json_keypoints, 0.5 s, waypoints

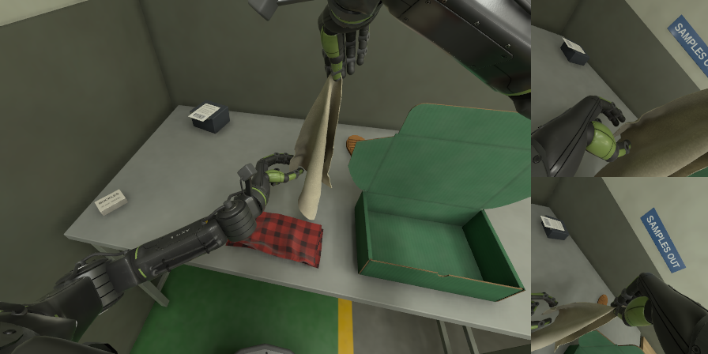R 536 -17 417, 22 -22 -95, 96 22 17, 0, tips 13 45 123, 22 49 125, 3 48 126, -12 47 121, -27 49 109. L 541 37 175, 60 -79 -14, -78 -62 9, 33, tips 15 -23 124, 24 -70 126, 6 -71 125, -10 -40 66, -22 -39 59. Base. Head 12 47. Camera 101 17 596, 67 14 -73, 21 -98 0
{"right": {"points": [509.9, 9.5, 531.6, 526.7, -18.9, 415.7, 545.9, -14.5, 419.2], "thumb": [13.1, 44.9, 123.3], "index": [22.3, 49.3, 125.4], "middle": [3.0, 48.3, 126.4], "ring": [-12.0, 47.3, 121.5], "little": [-27.3, 49.1, 109.3]}, "left": {"points": [468.7, 131.0, 191.7, 520.2, 20.5, 176.9, 561.4, 52.8, 172.2], "thumb": [15.1, -23.0, 124.4], "index": [23.7, -70.4, 125.5], "middle": [6.2, -70.8, 125.3], "ring": [-10.3, -40.5, 65.7], "little": [-21.7, -38.7, 59.3]}, "base": [0.0, 0.0, 0.000], "head": [0.209, 0.816]}

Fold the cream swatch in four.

{"right": {"points": [510.1, 9.6, 531.5, 526.6, -18.9, 415.7, 546.2, -14.4, 419.2], "thumb": [18.4, 70.6, 110.5], "index": [18.8, 31.8, 117.5], "middle": [4.8, 39.0, 121.2], "little": [-28.0, 49.4, 109.3]}, "left": {"points": [468.7, 131.3, 191.6, 526.3, 25.6, 176.0, 555.4, 48.4, 172.7], "thumb": [15.2, -30.2, 124.4], "index": [23.7, -60.0, 125.5], "middle": [6.2, -61.4, 125.3], "ring": [-10.4, -40.2, 66.1], "little": [-21.4, -38.6, 59.2]}, "base": [-0.1, -0.1, 0.000]}
